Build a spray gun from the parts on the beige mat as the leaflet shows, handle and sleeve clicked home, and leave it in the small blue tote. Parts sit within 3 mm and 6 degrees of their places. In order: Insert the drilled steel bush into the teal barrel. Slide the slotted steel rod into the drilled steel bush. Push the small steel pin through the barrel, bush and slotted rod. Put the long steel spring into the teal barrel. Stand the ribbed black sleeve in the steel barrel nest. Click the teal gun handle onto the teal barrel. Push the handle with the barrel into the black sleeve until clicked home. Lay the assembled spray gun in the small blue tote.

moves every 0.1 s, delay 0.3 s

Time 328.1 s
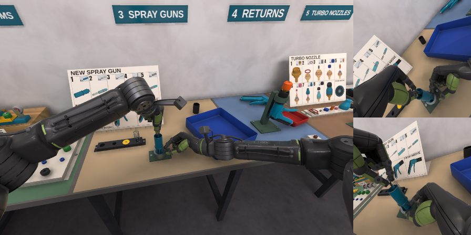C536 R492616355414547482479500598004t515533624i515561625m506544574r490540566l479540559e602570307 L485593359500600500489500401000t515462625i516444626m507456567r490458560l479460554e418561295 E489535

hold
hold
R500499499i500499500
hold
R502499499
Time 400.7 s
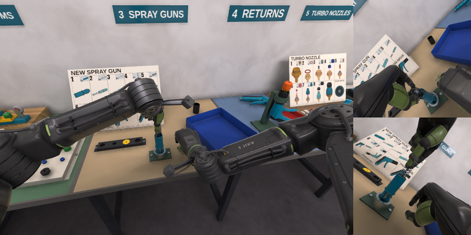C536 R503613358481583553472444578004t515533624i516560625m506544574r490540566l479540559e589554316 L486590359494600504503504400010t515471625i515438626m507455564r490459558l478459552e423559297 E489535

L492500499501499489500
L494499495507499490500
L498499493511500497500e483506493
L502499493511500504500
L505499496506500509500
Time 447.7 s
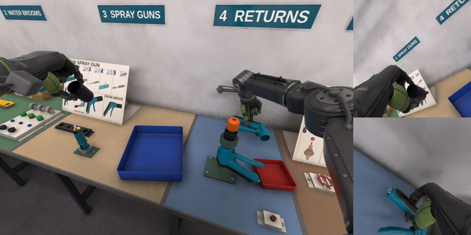C535 R581604392514593465554522581026t515526624i523567625m506567625r490541557l478542551e585539315 L436543341508582556489557419019t514478625i515432626m507455563r490457556l478458551e375555257 E489535

R475449479504481515500e523485478
R467453481505481516500e517487482
R461455482506481516500
R459457483507481516500
R459458484507481516500
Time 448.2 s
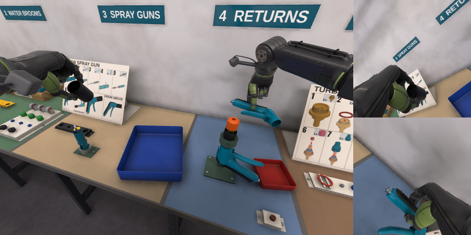C535 R571576382500596472521528594026t515526624i523567625m506567625r490543556l478542551e600530303 L436543341508582557489557419019t514478625i515432626m507455563r490457556l478458551e374555257 E489536

R460458484507481516500
R461460484508482516500
R466466484510483515500e507501493
R469472484512483515500e510504492
R473476485514484515500
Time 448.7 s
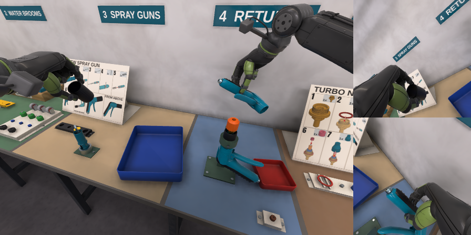C535 R549554374480596481480515597026t515526624i523567625m506567625r490543556l478542551e604529299 L436543341508582556489557419019t514478625i515432626m507455563r490457556l478458551e374555257 E489535

R476480485515485515500
R478484486515486515500
R478485486515486515500
R479486486516487515500
R480487486516487515500
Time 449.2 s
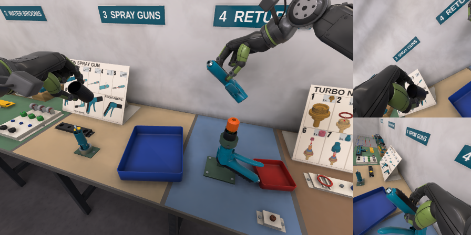C535 R533541366458591494452483586026t515526624i523567625m506566625r490543556l478542551e610534295 L436543341508582557489557419019t514478625i515432626m507455563r490457556l478458551e374555257 E489535

R481488487516487514500
R482489488515488513500
R486491491511491510500
R491494494507494507500
R496496496t503535486m499483494
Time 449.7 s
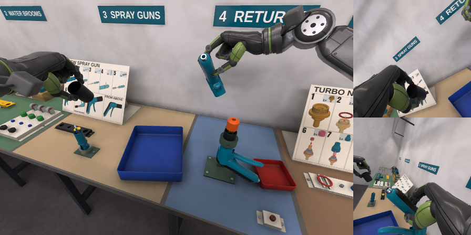C535 R521534360435576506443446562026t515526624i523567625m506566625r490543556l478542551e614543294 L436543341508582556489557419019t514478625i515432626m507455563r490457556l478458551e374555257 E489535

hold
hold
hold
hold
B500504498
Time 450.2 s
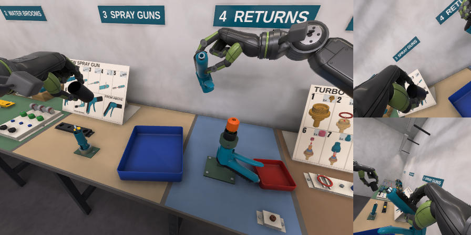C535 R517532358428569507444436553026t515526624i523567625m506566626r490543556l478542551e614545294 L436543341508582556489557419019t514478625i515432626m507455563r490457556l478458551e374555257 E489535

B501510495
B501518491
B501525487
B502533484
B503539481
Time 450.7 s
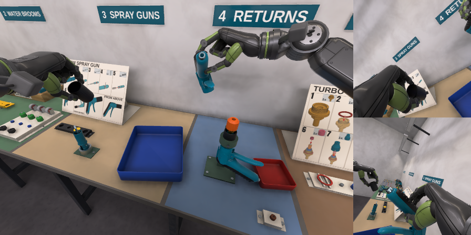C535 R517532358428569507444436553026t515526624i523567625m506566626r490543556l478542551e611545293 L435543341508582556488557419019t514478625i515432626m507455563r490457556l478458551e371555257 E489535

B503545478
B503550475
B504555472
B505560469
B505564468
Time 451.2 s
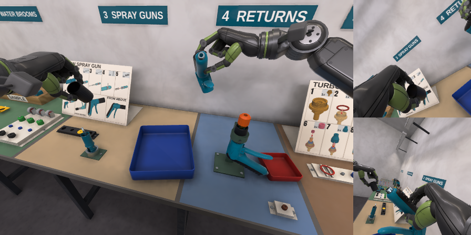C536 R513533356429569508445437554026t515526624i523567625m506566626r490543556l478542551e606546289 L431544341509582556487557419019t514478625i515432626m507455563r490457556l478458551e365556259 E489535

B505567467
B506569466
B506571464
B506571464
Rt502535486i499482494m499483492 B506570465
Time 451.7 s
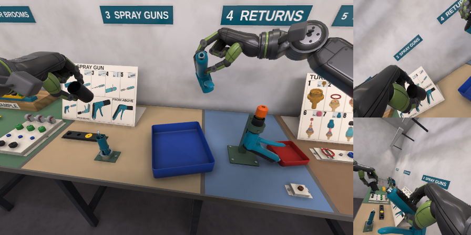C536 R516530356429569510446437555026t515526624i523567625m506566626r490543556l478542551e606543287 L434541342510582556485557419019t514478625i515432626m507455563r490457556l478458551e365553262 E489535

B506570465
B505568466
B505566467
B505563468
B505559469
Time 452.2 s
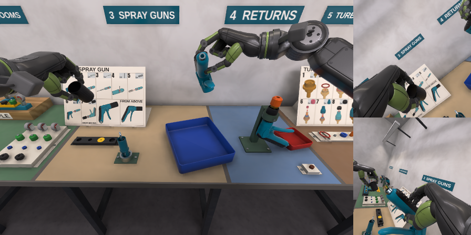C536 R514534356429570510446437555025t514526624i524566625m505566625r490543556l478542551e605547287 L432545342510582556485557419019t514478625i515432626m507455563r490457556l478458551e364557262 E489535

B504554472
B503550475
B503544478
B503537481
B502531485
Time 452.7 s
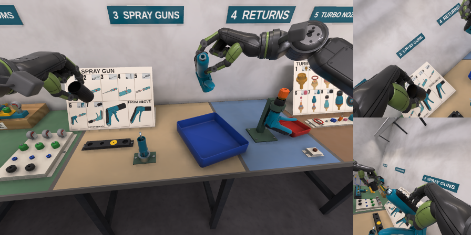C535 R517535360429570508444437554025t514526624i524566625m505566625r490543556l478542551e611548294 L436546345509582556487557419019t514478625i515432626m507455563r490457556l478458551e371558263 E489535

B501525488
B501517491
B501510495
hold
Rt505535486i497482494
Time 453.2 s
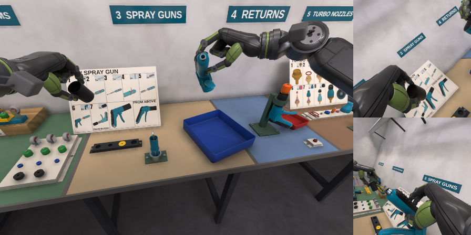C536 R518535358429570509445437555025t514526624i524566625m505566625r490543556l478542551e613549291 L436546344510582556486557419019t514478625i515432626m507455563r490457556l478458551e372558262 E489535

R501499499
hold
hold
hold
hold
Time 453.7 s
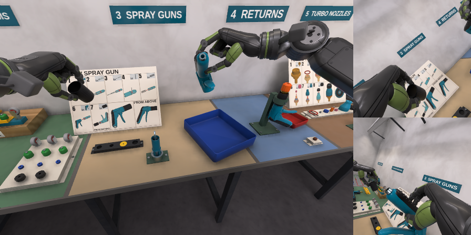C536 R518533357428569507444437553025t515526624i524566625m505566625r490543556l478542551e614547292 L436545340509582556488557419019t514478625i515432626m507455563r490457556l478458551e374556257 E489535

hold
R496502496501499502500 L502506500498501501500
R490506493501498504500 L505516501495502501500
R481514489501497507500 L510531504490503502500
R473520485502496511500 L514543507486504504500
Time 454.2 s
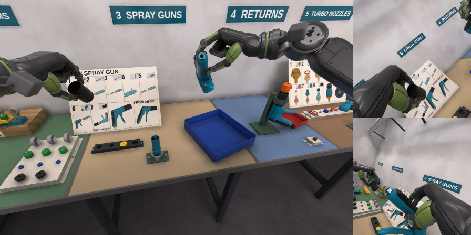C536 R517533357428569507444436553025t515526624i524566625m505566625r490543556l478542551e614547292 L436545341509582556488557419019t514478625i515432626m507455563r490457556l478458551e374557257 E489535

R468524482503495514500 L517551508483505505500
R466526481504495514500 L517553508482505504500
R465527480504494514500 L517555507482505504500
R466526481503494513500 L517555507483505505500e514510519
R472526486502496511500 L517553507484504504500
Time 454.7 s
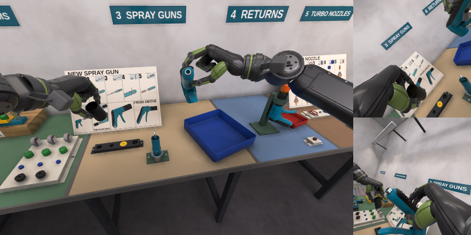C536 R504543350416555504453425547025t515526624i524566625m505566625r490543556l478542551e613559295 L443566343506594535479535409019t514478625i515432626m507455563r490457556l478458551e379562265 E489535

R476526489502497508500e477553505 L517551507485504504500
R480526492501497506500e476550501 L515549506489503503500
R484523494501498505500e478542498 L513545504493502502500
R488516496501499503500e483529498 L510540502
R493510498500499501500e490516499 L508534501
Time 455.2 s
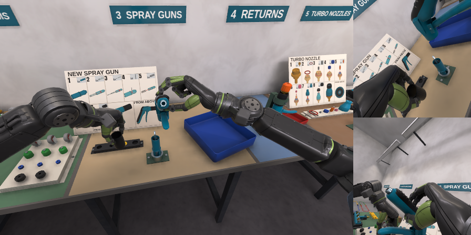C536 R489556342407537500466415540025t515526624i524566625m505566625r490543556l478542551e602586298 L452596346501600504470504405019t514478625i515432626m507455563r490457556l478458551e387568275 E489536

R497504498 L504523501
L502514500
L501507499
L500503499
hold
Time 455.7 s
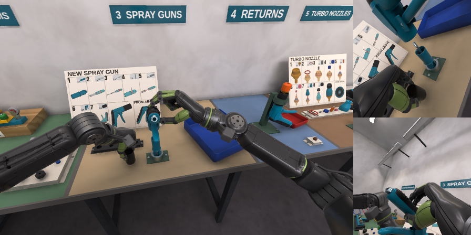C536 R484563341406533498469413539025t515526624i524566625m505566625r490543556l478542551e597594298 L456615347500600500468500405019t514478625i515432626m507455563r490457556l478458551e390576276 E489535

hold
Lt500494499i501507499
Lt500501500i500501500
Lt500502500i500498500
Lt500504500i500496500
Lt500508500i500490500m500501503r500501502l500501501
Lt500506500m500500506r500503503l501502505
L500499499t501502500i500495500m500500506r500502506l500501503
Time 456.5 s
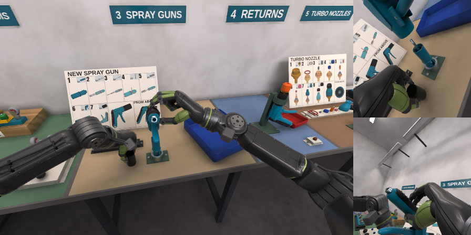C536 R484563341406533498469413539025t515526624i524566625m505566625r490543556l478542551e597594298 L456616347500600500468500405022t514480625i515430626m507455563r490457556l478458551e390576276 E489535

Lm500500506r500501504l501501505
Lm500501505l500501504
Lm500501504r500500502
Lr500500502l500501502
Lr500500502
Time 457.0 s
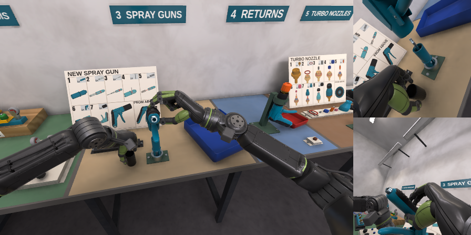C536 R484563341406533498469413539025t515526624i524566625m505566625r490543556l478542551e597594298 L456616347500600500468500405031t515485625i515421626m507456571r490460561l478460556e390577276 E489535

Lr500500502l501500501
Lr500500502
Lr500500502
hold
hold
L501499499
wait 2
Rt503535486i497481493m501483493
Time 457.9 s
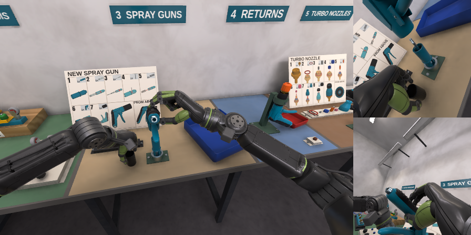C536 R484563341406533498469413539025t515526624i524566625m505566625r490543556l478542551e597594298 L456616347500600500468500405030t515485625i515421626m507457574r490460566l479461559e390577276 E489535

hold
R499499499 L500498499
R498500499501500499500 L500495499
R497503500502500498500 L500490499
R495507501502500496500 L500482499500501500500
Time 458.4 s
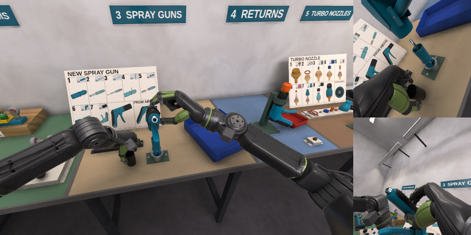C536 R484563341406533498469413539025t514526624i523566625m507566625r490543556l478542551e597594298 L456616347500600500468500405030t515485625i515421626m507457574r490460566l479461559e390577276 E489535

R493510501502500494500 L500474499500503500500t500494500i500508500
R493512500502501493500 L499470500500509500500t500488500i500514500
R493514498502501494500 L497470500499516500500t500488500i501515500
R494514497502500495500 L497469500499522500500t500488500i501509499
R494512498501500495500 L497469500500524500500t500495500i500504499
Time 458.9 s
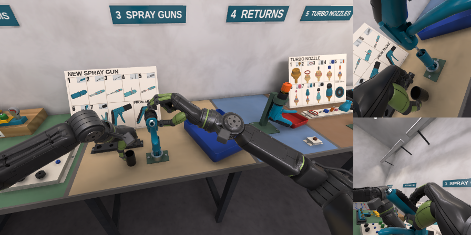C536 R482567341408540499463415536025t514526624i523566625m507566625r490543556l478542551e597591300 L456608347500600500465500406025t515482625i515426626m507457574r490460566l479461559e390572277 E489535

R496508499501500496500 L497470500500525500500t501496499i501508498r500500499
R498505499 L498470501500525500500t500496500i500504500r500500501
R499504498500500499500 L499470501500524500500t500497499i500502499r500499500
R500502498 L500472500500522500500t500493498i500504498m500500498r500500498l500500499
R502500499 L503473501500519500500t500499499i500501500m500500501r499500500l500500501e512485511
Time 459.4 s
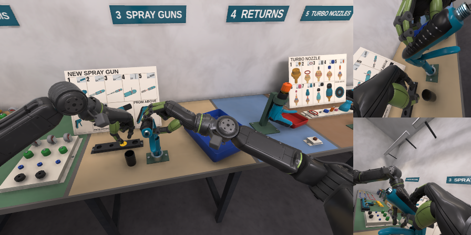C536 R479574341412547501456417535025t514526624i523566625m507566625r490543556l478542551e597589301 L454592348500600500431500428004t515468624i516441625m507457574r490460565l479461559e391565279 E489535

R503500499 L506476501500516500500t500496499i500504500m500500499r500500499l500500499
R503500500 L510478501500513501500t501494498i501506498m500500497r500500497l500500497
R502500499 L513481502500509500500t501492498i502508497l501500497
R502500499500500501500 L516484502500505500500t499504501i499497501m499500502r500500502l500500502
R503500499500500502500 L519487502500502500500t499503501i499497501m500500502r500500502l500500502
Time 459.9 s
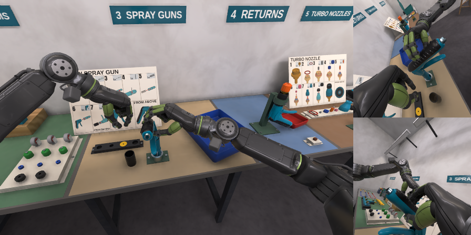C536 R479576341412548501455418535025t514526624i523566625m507566625r490543556l478542551e597590300 L455578350500600500410500457000t515463623i516445624m507457573r490460565l479461559e397558286 E489535

R504501500500500504500t505535486 L520488502i499498501m500500499r500499500l500499500
R505502500499499506500 L519489502t500502501i499496501m500500501r500500501l500500501
R506503500498499508500 L514492502m500500502
R506504500498500509500 L508495501t500502501
R506505500498500508500e491524486 L503497499
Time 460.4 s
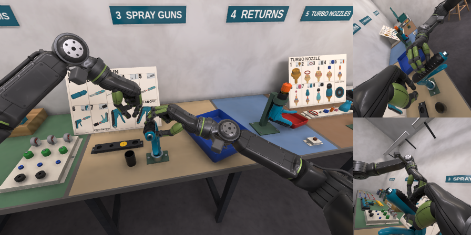C536 R481577341410544500459416535025t515526624i523566625m507566625r490543556l478542551e596597297 L465571351500600500407500463000t515463623i516445624m506457572r490459564l478460558e406554290 E489535

R505505500499500507500e492520488 Ll501500500
R502503500
R500501499
hold
hold
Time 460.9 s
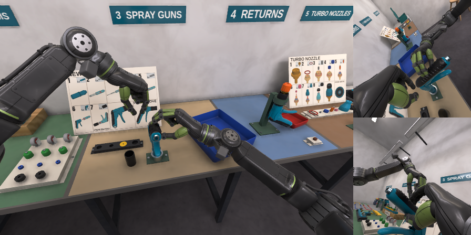C536 R484579342405531499471412538026t515526624i523566625m507566625r490543556l478542551e592609290 L469569352500600500407500463001t515465624i516442625m506456574r490460566l479461560e408553291 E489535

hold
hold
R499498499
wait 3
L502502500
R500501498 L506505500
R500503499 L512510501
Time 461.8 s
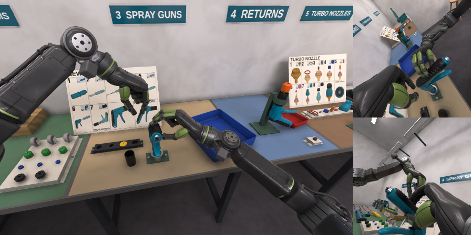C536 R484579342405531499471412538026t515526624i523566625m507566625r490543556l478542551e592608290 L469569352500600500407500463001t515466624i516442625m506456574r490460566l479461560e408553291 E489535

R500504499i498482494 L516514503
R500505499 L519516504
R499506499 L520517503e510504505
R499506499 L514516501e506506504
R499505498 L507514500e502508501
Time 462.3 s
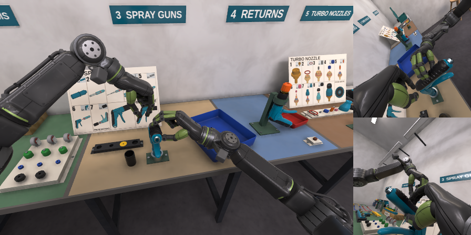C536 R484581342405531499471412538026t515526624i523566625m507566625r490543556l478542551e591610289 L474575353500600500407500463001t515466624i516442625m506456574r490460566l479461560e411556293 E489535

R499504498 L501512500
R499502499 L499511499
L499507499
L499504499
L500502499
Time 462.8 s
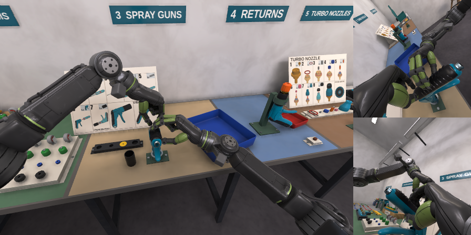C536 R484584342405531499471412537026t515526624i523566625m507566625r490543556l478542551e590612288 L480583354500600500407500463001t515466624i516442625m506456574r490460566l479461560e412559294 E489536

hold
hold
hold
L499499499
L499500500
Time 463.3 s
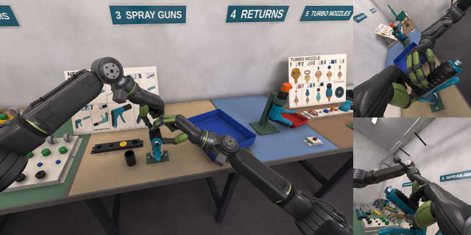C536 R484584342405531499471412537026t515526624i523566625m507566625r490543556l478542551e590612288 L480585354500600500407500463001t515466624i516442625m506456574r490460566l479461560e412560294 E489535

L498502500
L498503501
L498504501
R499501499 L498505501
hold
R500500498 L498504500
L498502500
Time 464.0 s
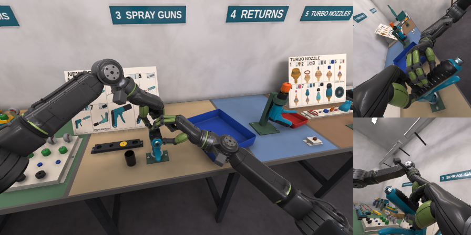C536 R484584342405531499471412537026t515526624i523566625m507566625r490543556l478542551e590612288 L479587355501600500407501463002t515466624i516441625m506456574r490460566l479461560e412561294 E489535

Lt499499500i500500501
hold
hold
hold
L498502500
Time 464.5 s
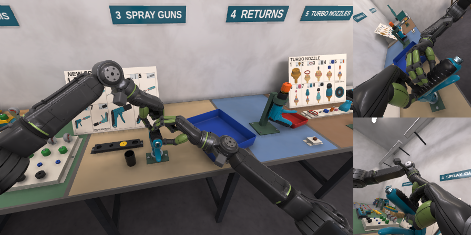C536 R484585342405531499471412538026t515526624i523566625m507566625r490543556l478542551e590612287 L479587355500600500407500463002t516466624i516441626m506456574r490460566l479461560e412561294 E489535

R499498498i499482494m498482492
R499499498 L498504500t498499500i500500499
L498505500
R500500498 L498507500
R500501498 L498508500500500501500
R499501498 L498509500
R499502498 L498511500i500501500
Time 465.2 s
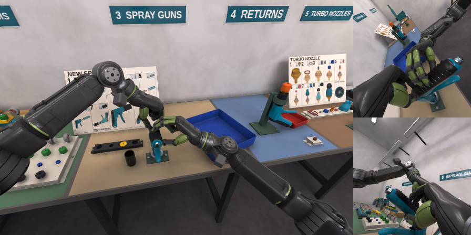C536 R484586342405531499471412538025t515526624i525566625m506566625r490543556l478542551e590612287 L479588355501600500407501463001t516465625i516440625m506456574r490460566l479461560e412562294 E489535

R499503499 L498513500
R499504499 L498514501i499501500
R500502499 L498511500
R500501498 L498510499t497499499i499501500
R499501497 L498509500
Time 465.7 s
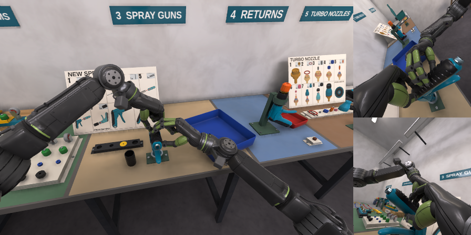C536 R484588343405531499471412538025t515526624i525566625m506566625r490543556l478542551e589614287 L479590356500600500407500463002t515465625i516441625m506456574r490460566l479461560e412563294 E489535

R499501498 L498509500
R499500498 L498509500i500501500
L497509500
R499499498 L497510500t498498500
L497510500
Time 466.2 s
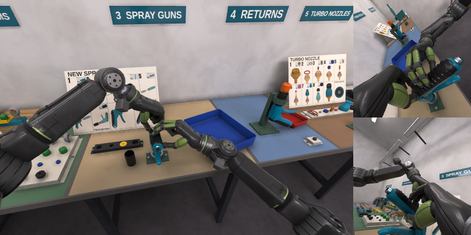C536 R484589343405531499471412538025t515526624i525566625m506566625r490543556l478542551e588615286 L479592356500600500407500463002t515466624i516441625m506456574r490460566l479461560e412564294 E489535

L497512500
L498513500
L498514500t497498500
R500498498 L497516500
L497517500
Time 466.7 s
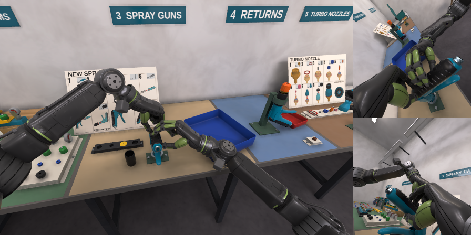C536 R484590343405531499471412538025t515526624i525566625m506566625r490543556l478542551e588615286 L479592356501600501407501463002t515466624i516441625m506456574r490460566l479461560e412565294 E489535

L497518501
L497519501t498498500
hold
R500500501500500500500 L499500501500500500500
hold
L499501501500500500500t498498499i500502500
Lt499499499
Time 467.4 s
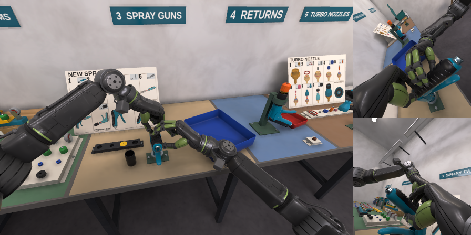C536 R484590343405531499471412538025t515526624i525566625m506566625r490543556l478542551e588615286 L479592356500600501407500464001t515465625i516440626m506456574r490460566l479461560e412565294 E489535

R499500498
hold
L498500499t500504500i499497500
L498499499i499496499
L498494499t501505499i499496499
L497485499t501502500i499496499
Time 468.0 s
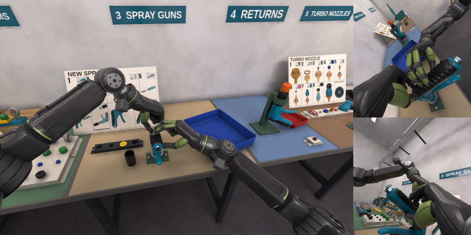C536 R484590343405531499471412538025t516526624i525566625m506566625r490543556l478542551e588615286 L479592356500600501407501464001t514465624i516441626m506456574r490460566l479461560e412564294 E489535

L496475497i499498500
L493466496i500499501
L484462495t501496501i500502501
L473463492t501496500i501504500
R499497499 L464467489499500500500
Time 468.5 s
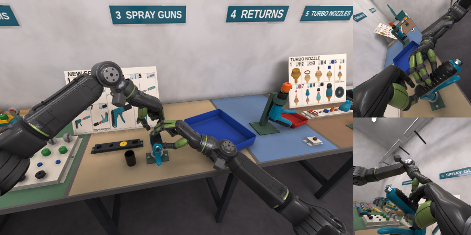C536 R484590342405531499471412538025t516526624i525566625m506566625r490543556l478542551e588615285 L478585355500600501407500464008t514469624i515437625m507456574r490460566l479461560e412560294 E489535

R499492499 L458469487t501492498i501508498m500500498r500500498l500500498e478484487
R499486499 L456470486t500498500i500502500m499500500r500500501l500501500
R499480499 L458472486t500495499i500504499m500500499r500500499l500500499
R499476498 L466476488t499503501i499497501m500500501r500500501l500500501
R498471498 L477483492
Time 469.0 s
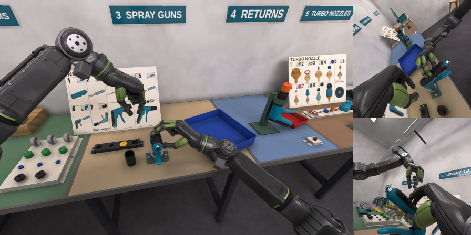C536 R484588343405532500471412538025t516526624i525566625m506566625r490543556l478542551e589613286 L461567351500600500407500463000t516463624i516443625m507456573r490460565l479461559e402551288 E489535

R494471497 L487491495
R488475495t504536485i496481493m499483492 L495496498t500502500
R485482494
R487489494 L500499499
R491495496
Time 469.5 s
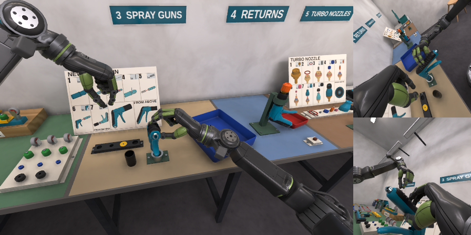C536 R482576342405531499471412538025t516526624i525566625m506566625r490543556l478542551e591606294 L447558347500600500407500463001t515464624i516441625m506456574r490460566l479461559e397548285 E489535

R495498498t502536485m500485493
R499498499
hold
Rt501536485
hold
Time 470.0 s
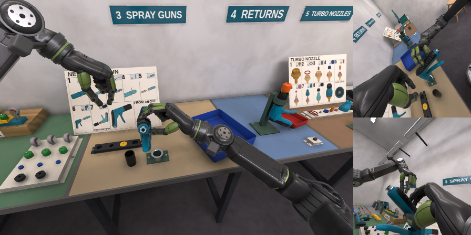C536 R476572341405531499471412538025t518525624i523566625m506565625r490543556l478542551e589604296 L447558347500600500407500463001t515465624i516441625m506456574r490460566l479461559e397548285 E489535

hold
R497499498501500500500 L501500499
R494499497t500535485e498498504 L503502499
R488499495502500500500 L505506500
R483499493503499500500 L507509501
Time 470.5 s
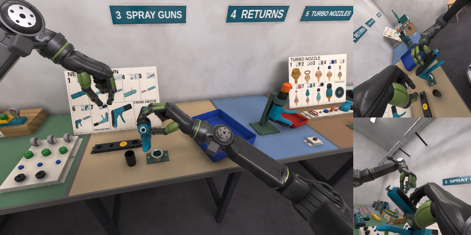C536 R477572340405531499471412538025t518525624i523566625m506565625r490543556l478542551e589604296 L447558347500600500407500463001t515465624i516441625m506456574r490460566l479461559e398548284 E489535

R479499492504499500500 L509510501
R477500492504499500500 L510511501
R477500492504499500500 L510511501
R477499491504499500500 L509510501
R484501493 L507507500
